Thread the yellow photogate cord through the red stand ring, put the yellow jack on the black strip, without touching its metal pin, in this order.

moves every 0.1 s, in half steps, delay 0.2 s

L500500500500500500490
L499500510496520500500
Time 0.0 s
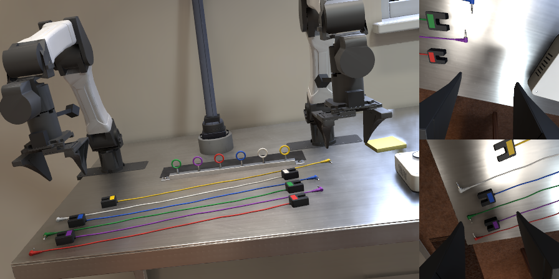C516 R411580486502600500600498495075 L557582480498600499600502497075

L499500524488552499472
L493506558484588497500
L485508593482618497479
L474514615480638499500
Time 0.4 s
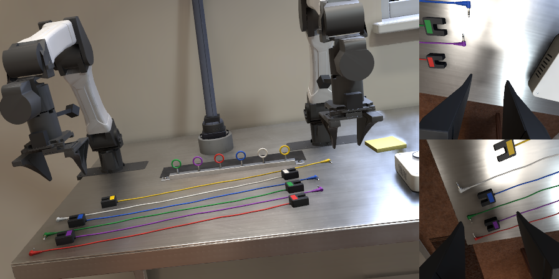C516 R411580486502600500600498495075 L557584485498600501599502484047

L467528624480648499494
L465548624484648499500
L466566618486640499500
L475572601490620499500
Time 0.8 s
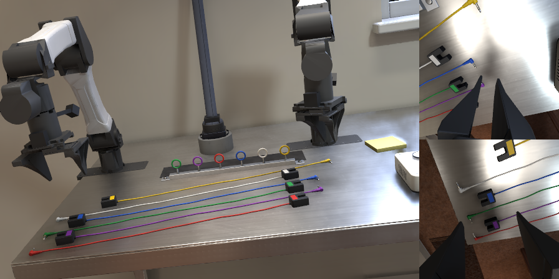C516 R411580486502600500600498495075 L552588507497600499570501428020

L484570581494594500500
L491556550496564500500
L493536520
L494518496
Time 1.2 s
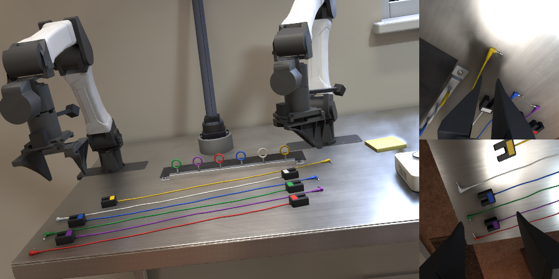C516 R411580486502600500600498495075 L550598526498600502526503403020

hold
hold
L497510488492508504500
L501522488496510502500
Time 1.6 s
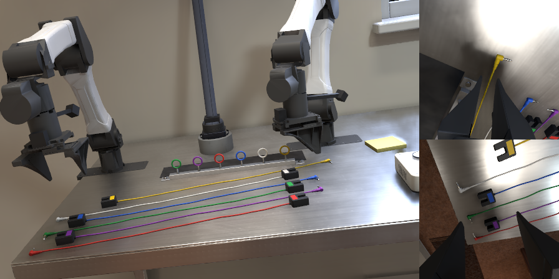C516 R411580486502600500600498495075 L550600526498600502520502402020

L503536488496514502500
L505544486496518502500
L505548490496518500500
L504546494498516500500
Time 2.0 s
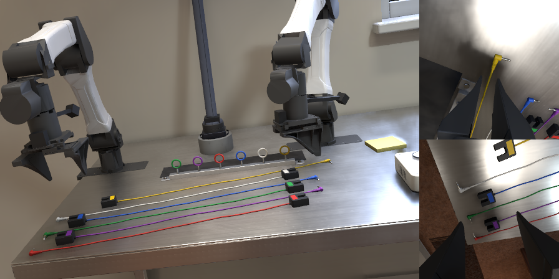C516 R411580486502600500600498495075 L550603526498600501516501401020

L502536496498512500500
L500524494498510500500
L500516494
L500516494498506500497
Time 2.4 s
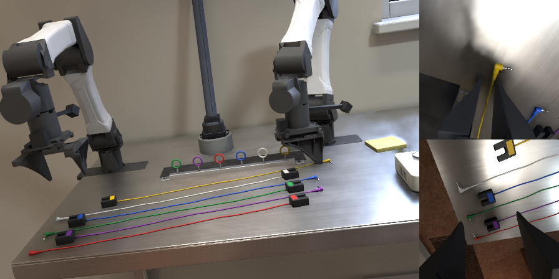C516 R411580486502600500600498495075 L551607526498600502512502401020

hold
L500516492496506500497
hold
L501516488496506500497
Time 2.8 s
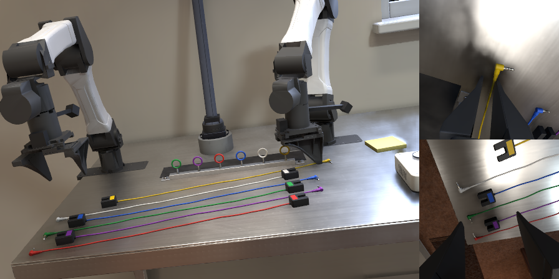C516 R411580486502600500600498495075 L551607527498600503511503401015

hold
L501516486494506500497
hold
L501514484492506500497
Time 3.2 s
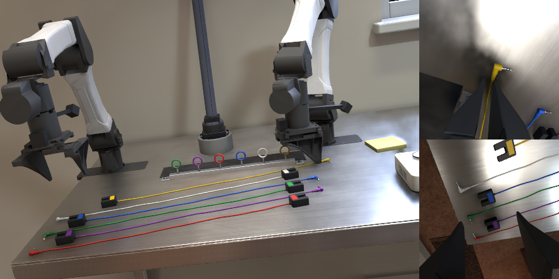C516 R411580486502600500600498495075 L551607527498600504512504401009

hold
L501514482492506498497
hold
hold
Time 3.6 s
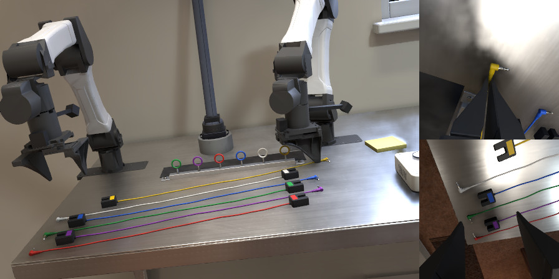C516 R411580486502600500600498495075 L550607528497600504511504401003

L503516482492506500506
hold
hold
hold
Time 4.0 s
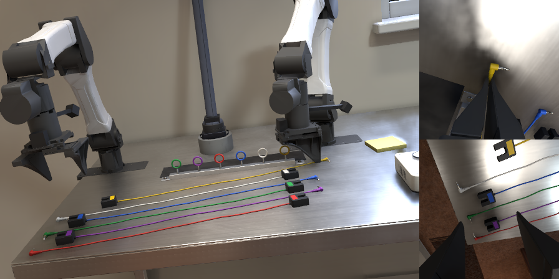C516 R411580486502600500600498495075 L551607528497600504511504401003

hold
L506492498500478494500
L507470512507450488500
L499448512509420486500
L486428503509400484500
L464422492505384484500
L445426487503372484500
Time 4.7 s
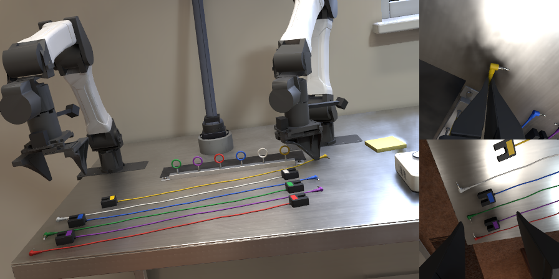C516 R411580486502600500600498495075 L549602527498600505534506406003

L423436482503360484500
L403446477501350486500
L385464472501342486500
L375480469499336488500
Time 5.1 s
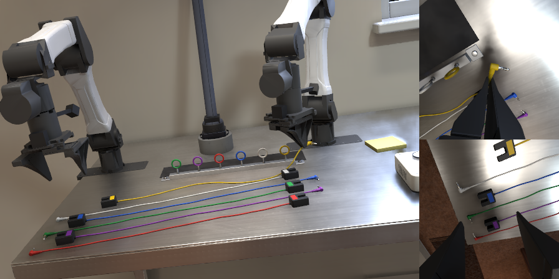C516 R411580486502600500600498495075 L539593523499600504579503438003

L364496461496334494500
L354508456492332500500
L354516456490336501500
L358522461490342501500
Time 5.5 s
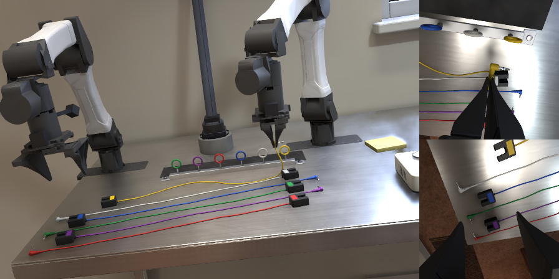C516 R411580486502600500600498495075 L521591519499600503600501503003

L373534473490352499500
L391546486494362498500
L408546493494382498500
L424544498496404498500
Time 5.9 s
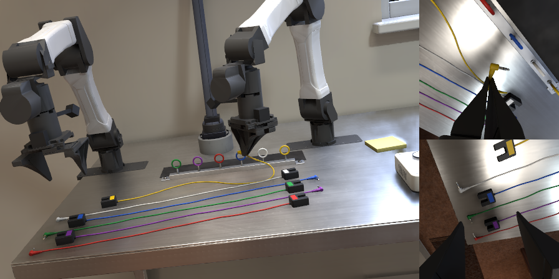C516 R411580486502600500600498495075 L503594519499600501579500561003

L436534497496436498500
L442524493494466500500
L455514488492484502500
hold
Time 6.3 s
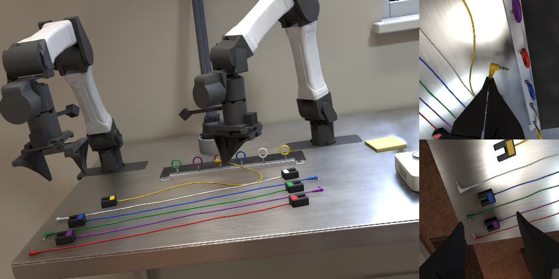C516 R411580486502600500600498495075 L494598521500600501554500584003

hold
L477498477492496504500
hold
hold
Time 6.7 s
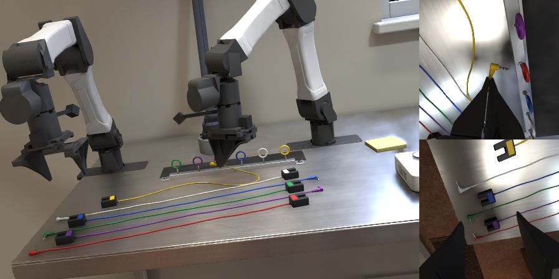C516 R411580486502600500600498495075 L492599521500600500553500585003

hold
L494500492
L504498502492496504500
L509498511
L513498519
L515492521
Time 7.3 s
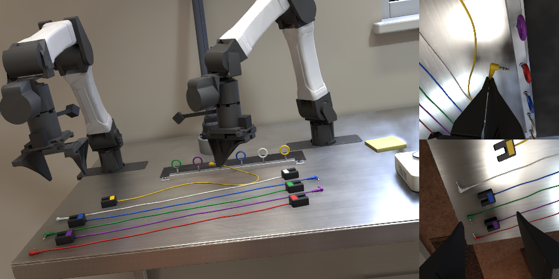C516 R411580486502600500600498495075 L491599521499600500552501585003

L511488519492502504500
L511488519492512504500
L513490521494526502500
L517494523498542498500
